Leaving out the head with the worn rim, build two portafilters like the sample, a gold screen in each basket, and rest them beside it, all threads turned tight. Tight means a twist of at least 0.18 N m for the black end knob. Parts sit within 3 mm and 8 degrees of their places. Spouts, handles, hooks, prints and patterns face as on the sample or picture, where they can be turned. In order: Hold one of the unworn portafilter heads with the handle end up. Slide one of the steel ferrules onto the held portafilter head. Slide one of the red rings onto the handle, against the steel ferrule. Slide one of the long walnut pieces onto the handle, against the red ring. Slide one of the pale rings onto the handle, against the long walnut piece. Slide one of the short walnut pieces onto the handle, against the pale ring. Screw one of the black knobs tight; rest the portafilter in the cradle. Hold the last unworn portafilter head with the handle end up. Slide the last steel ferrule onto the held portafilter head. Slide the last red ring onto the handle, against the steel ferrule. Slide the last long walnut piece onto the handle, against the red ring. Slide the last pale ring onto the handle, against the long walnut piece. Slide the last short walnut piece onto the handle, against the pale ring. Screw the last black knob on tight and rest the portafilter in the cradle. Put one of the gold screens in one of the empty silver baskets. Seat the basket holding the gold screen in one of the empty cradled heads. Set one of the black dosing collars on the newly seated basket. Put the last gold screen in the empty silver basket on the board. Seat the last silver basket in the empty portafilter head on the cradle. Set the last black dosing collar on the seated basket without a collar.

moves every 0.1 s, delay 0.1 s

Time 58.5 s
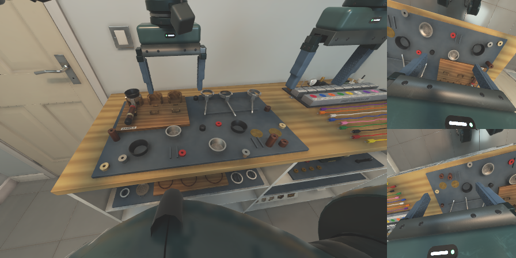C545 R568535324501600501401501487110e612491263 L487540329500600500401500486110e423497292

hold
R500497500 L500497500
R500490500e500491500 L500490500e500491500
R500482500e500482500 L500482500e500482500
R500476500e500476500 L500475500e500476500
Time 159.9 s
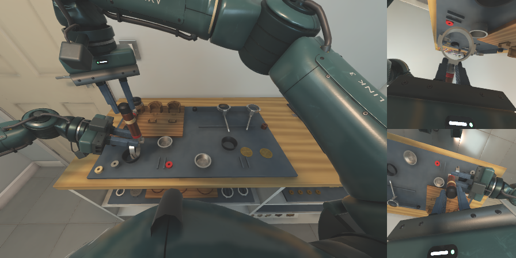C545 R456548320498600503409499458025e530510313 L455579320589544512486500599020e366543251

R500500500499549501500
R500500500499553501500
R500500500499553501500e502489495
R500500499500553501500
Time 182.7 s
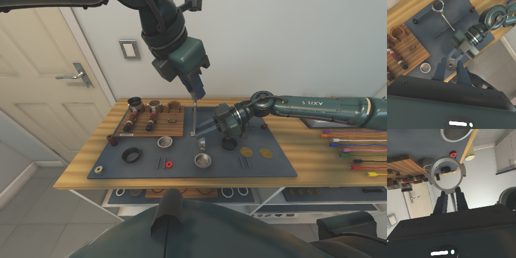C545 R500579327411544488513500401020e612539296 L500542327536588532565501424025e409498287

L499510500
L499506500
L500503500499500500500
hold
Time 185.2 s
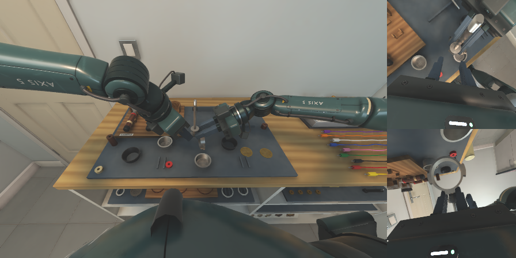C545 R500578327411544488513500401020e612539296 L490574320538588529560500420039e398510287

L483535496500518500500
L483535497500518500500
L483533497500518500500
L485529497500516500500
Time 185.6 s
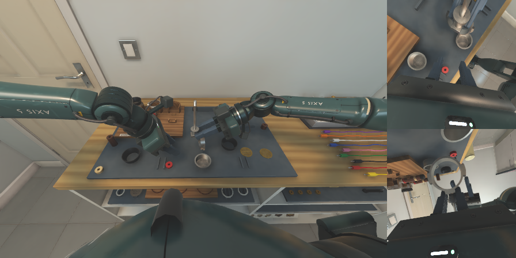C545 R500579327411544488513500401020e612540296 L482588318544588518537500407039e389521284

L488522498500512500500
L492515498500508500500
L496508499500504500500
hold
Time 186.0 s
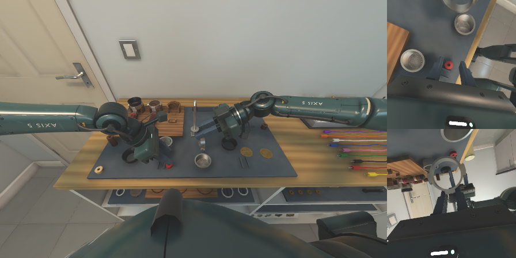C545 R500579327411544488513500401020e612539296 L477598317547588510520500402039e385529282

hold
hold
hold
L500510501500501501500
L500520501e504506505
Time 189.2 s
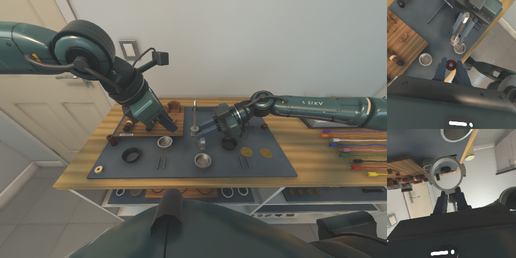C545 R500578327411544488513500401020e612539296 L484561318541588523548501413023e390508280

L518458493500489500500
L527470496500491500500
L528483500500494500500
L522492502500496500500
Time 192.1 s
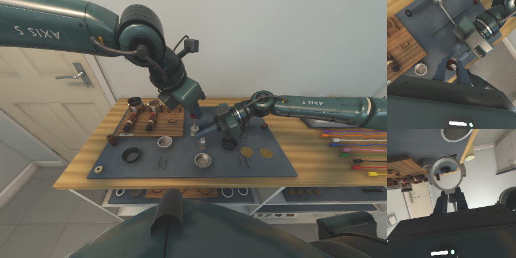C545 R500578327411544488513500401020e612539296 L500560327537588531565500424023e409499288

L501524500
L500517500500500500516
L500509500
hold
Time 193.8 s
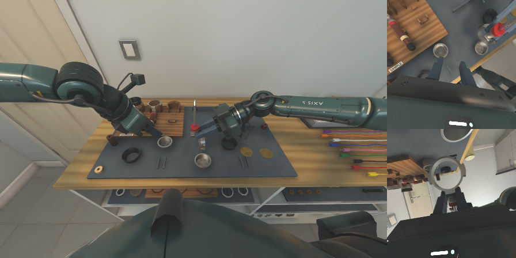C545 R500579327411544488513500401020e612539296 L465576327535587533569500428039e383510274

L451515515500496500500e479519477
L451515515500496500500e482518478
L451514515500497501500
L451514515500497501500
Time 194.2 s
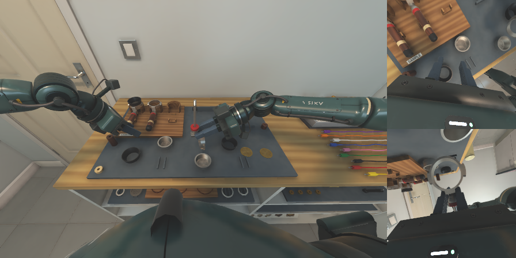C545 R500578327411544488513500401020e612539296 L444582334534587535572500431039e374519264

L451514515500496501500
L452514515500496500500
L455513514500497500500
L459512513
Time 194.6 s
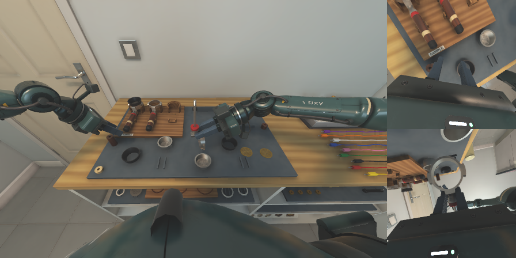C545 R500578327411544488513500401020e612539296 L424588340532588536576500435039e369525257

L469509510500498501500e498503496
L479506506e499499497
L490502504e500500500
L497501501500499500500e500500500
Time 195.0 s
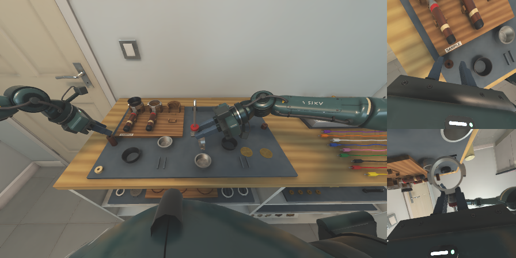C545 R500578327411544488513500401020e612539296 L413591343531588537577500436039e368528255

L500500500e500500500
hold
L500501500
L501510500
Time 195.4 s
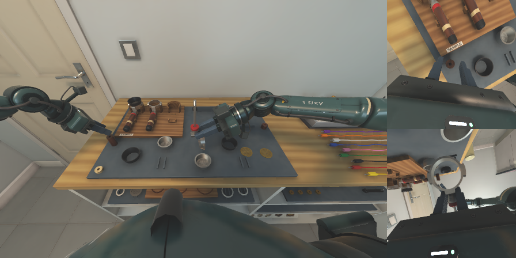C545 R500578327411544488513500401020e612539296 L412591344530588537577500437039e368528255

L502518501501501500500
L501522501
L500520501
L500516500
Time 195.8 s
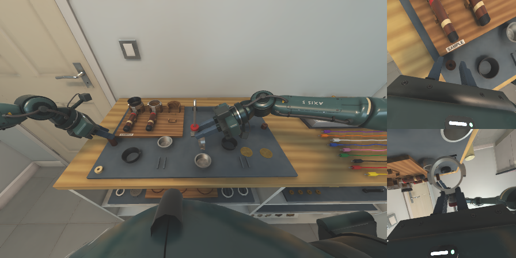C545 R500578327411544488513500401020e612539296 L413599344531588537577500436039e368530256

L500511500
L500506500
hold
hold
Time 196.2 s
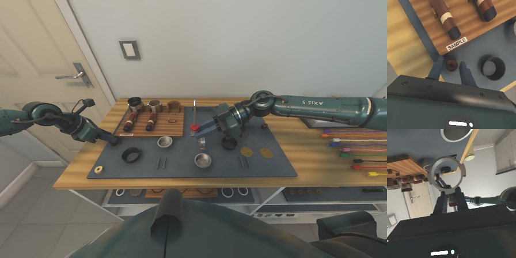C545 R500578327411544488513500401020e612539296 L413603344531587537577500436039e369531257

L500500500500500500461
hold
hold
hold
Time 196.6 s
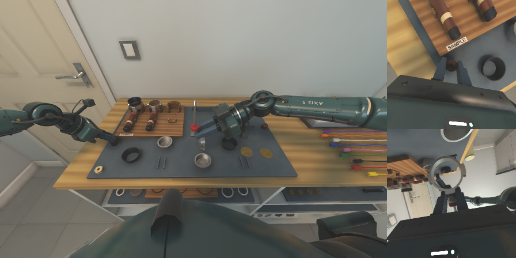C545 R500578327411544488513500401020e612539296 L413603344531587537577500436024e369531257

hold
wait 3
L502487499
L505474499
L516464496500501500500
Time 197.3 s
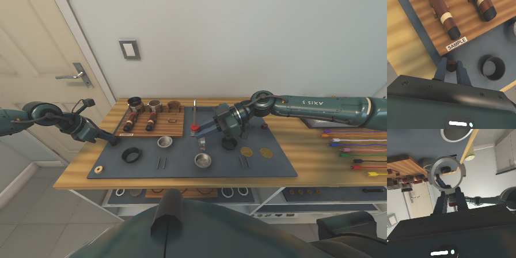C545 R500578327411544488513500401020e613539296 L413601344531588537577500436023e368531257

L527462493e503484501
L537462491500502500500e505480504
L541464489499503500500
L543466488499503500500
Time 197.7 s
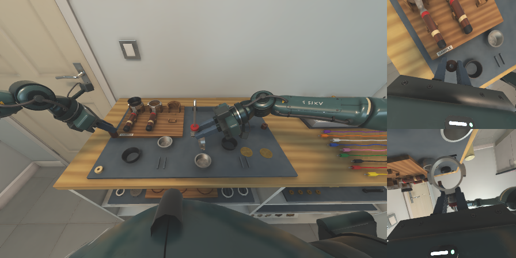C545 R500579327411544488513500401020e612539296 L423586342531587537576501435023e369525257

L542467489500503500500
L542466489500503500500
L542466489500503500500
L542466489500503499500e517476514
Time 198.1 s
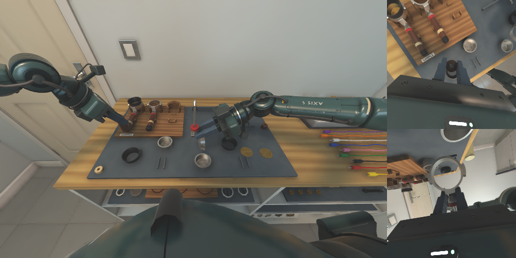C545 R500579327411544488513500401020e612539296 L441572337532588535573501432023e373517261

L543466489500503499500
L543466489
L542466489500503500500
L542466489499503500500
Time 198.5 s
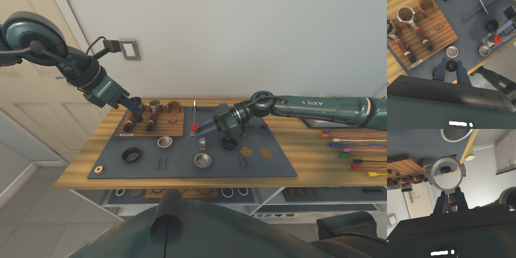C545 R500579327411544488513500401020e612539296 L456559333534588534571500429023e381507267

L542467489499503500500e527474512
L543467490500503499500e529474510
L543468490500503499500
L543474490
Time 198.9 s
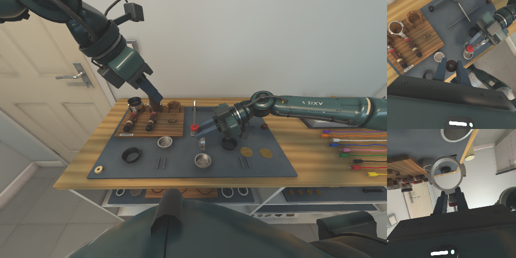C545 R500579327411544488513500401020e612539296 L476543328535588532568500426023e392496272

L541480491500502500500
L533488493500502500500
L523493496
L512497498
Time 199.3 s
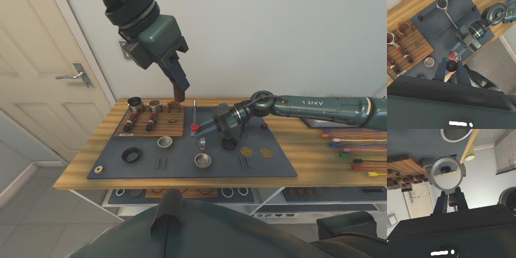C545 R500578327411544488513500401020e612539296 L492534324536588531566500425023e404489276

hold
hold
hold
hold
L508501506500500502500
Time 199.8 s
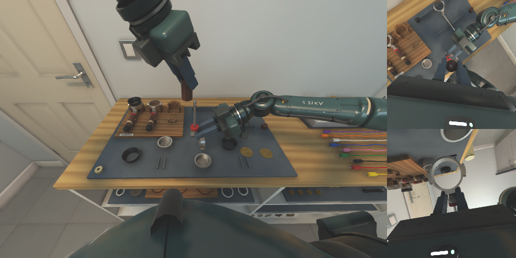C545 R500578327411544488513500401020e612539296 L496534324536588531565500424023e407488277

L515501511499500504500
L518503512498500505500
L514504510499500504500
L507507506
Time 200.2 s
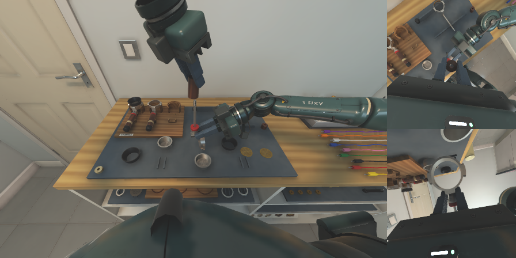C545 R500579327411544488513500401020e612539296 L500534327532590529565501424023e414487281

L502509502
L499511500500500500500
L499510499
L499507499
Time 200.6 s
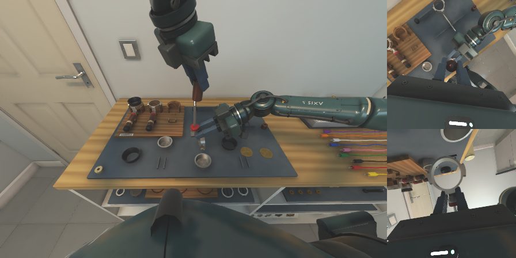C545 R500578327411544488513500401020e612539296 L502537329531591529565503424023e417488283

hold
hold
L498498498
L495493495
L489493490499501500500e489496491
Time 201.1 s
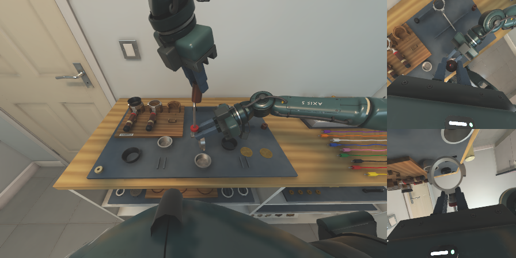C545 R500579327411544488513500401020e612539296 L502538328531590530565503424023e416488282

L484494486
L488497490
L495498495499500500500
hold
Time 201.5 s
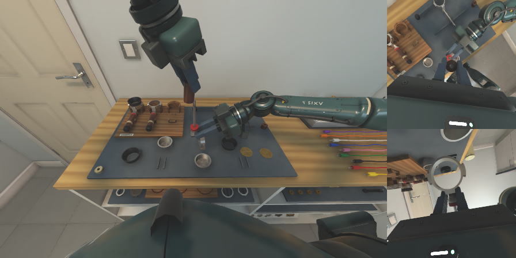C545 R500578327411543488513500401020e613539296 L497536324531591529565502424023e411487279

hold
L499500500
hold
L500500501
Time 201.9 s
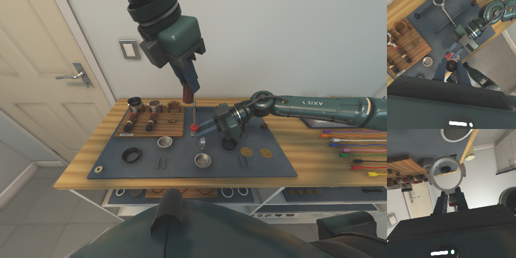C545 R500579327411544488513500401020e612539296 L497536324531591528565501424023e411487279

L504498504502500497500
L507497507504500495500
L508499507504500495500
L506502506503500496500
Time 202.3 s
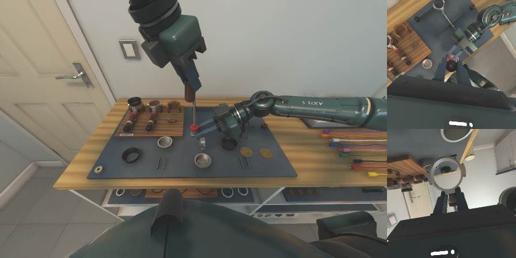C545 R500579327411544488513500401020e612539296 L498535325534589530565501424023e410488279

L504506504502500497500
L501509502
L500511500
L500510500
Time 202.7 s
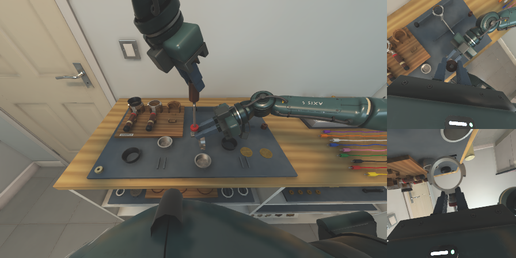C545 R500579327411544488513500401020e612539296 L500537327538586533565501424023e410489280

L500506500
hold
hold
hold
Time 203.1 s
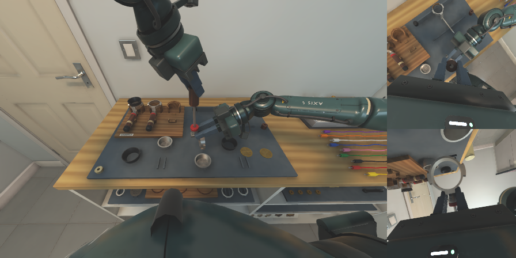C545 R500579327411544488513500401020e612539296 L500540327538586533565501424023e410490281

L500510500
L500520500
L500528501
L501531501
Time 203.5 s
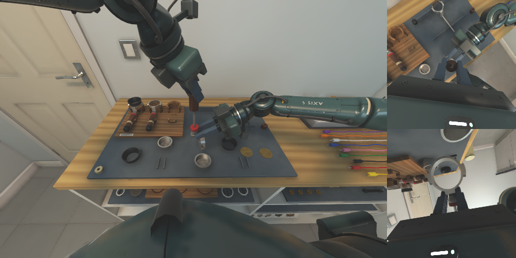C545 R500579327411544488513500401020e612539296 L500545327538586533565501424023e409491281

L501532500
L500529500499500501500e504504506
L500522500
L500515500500500500516
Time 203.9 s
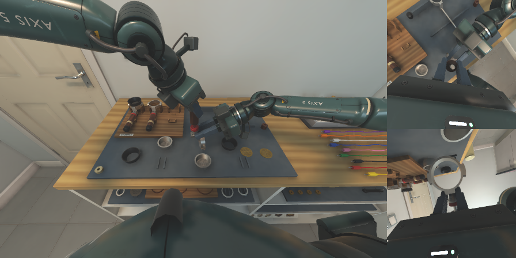C545 R500579327411544488513500401020e612539296 L500558327538587532565500424023e410493284

L500508500
hold
hold
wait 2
L490499492
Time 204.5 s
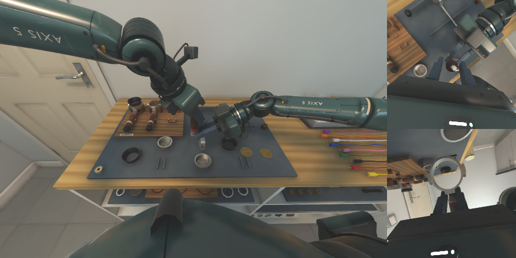C545 R500579327411544488513500401020e612539296 L500561327538587532565500424039e411494285

L480498484500499500500
L470500483500495500500
L466504488500489500500
L469509498500485500500
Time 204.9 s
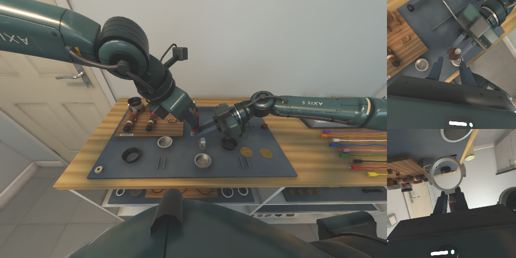C545 R500579327411544488513500401020e613539296 L493561323537587533567500426039e404494281

L474511506500482500500e496493489
L476512511499481501500e501493493
L476512511499480501500e502494496
L476513511500481500500e502497498
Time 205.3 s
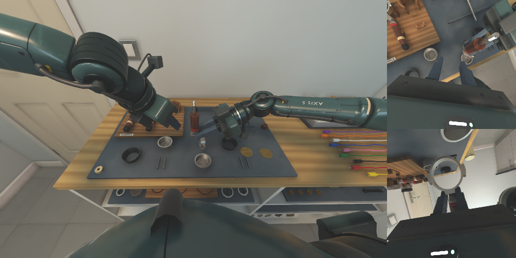C545 R500579327411544488513500401020e612539296 L481565324528587541583500444039e400491275

L477513510500481500500
L477512510500481500500
L476511510500480500500
L476512510500480500500
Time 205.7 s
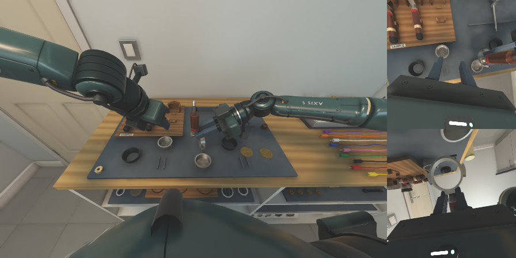C545 R500579327411544488513500401020e612539296 L472569328517587546594500466039e401490275

L476512509500481500500
L476512507500481500500e496509505
L475512505500481500500e494512506
L475512503499481500500e493512506
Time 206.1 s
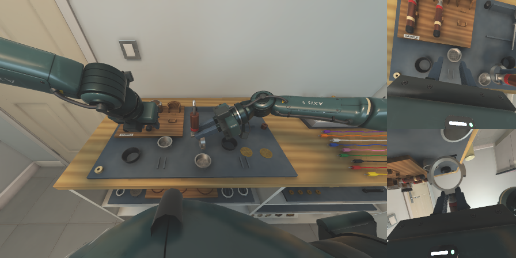C545 R500579327411544488513500401020e612539296 L461575332502587549600500497039e400492276

L475512501499481500500e491515506
L474512499500480500500e491514504
L474512497500481501500e493511502
L473512494500481501500e489514501
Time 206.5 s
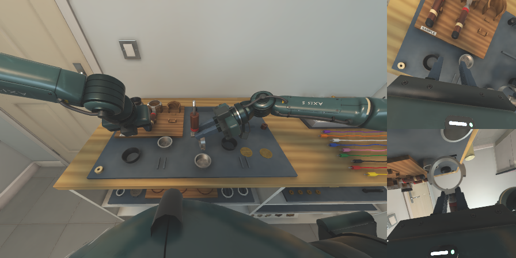C545 R500579327411544488513500401020e612539296 L450580333488587547597499525039e396498278

L473512492500481500500e487516500
L473512489500481500500e486514498
L473512488500481500500e485518497
L472512486500480500500e485517496
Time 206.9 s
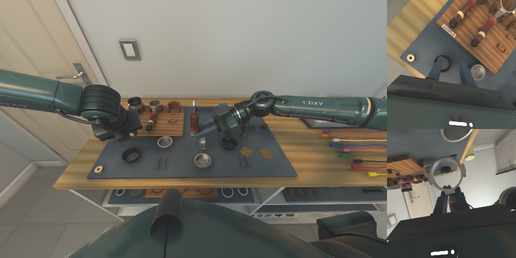C545 R500579327411544488513500401020e613539296 L439585330476587542586500550039e391504278

L472512484499480500500e484518494
L472512482499481500500e483520492
L472512482500481500500
L471512482500481500500
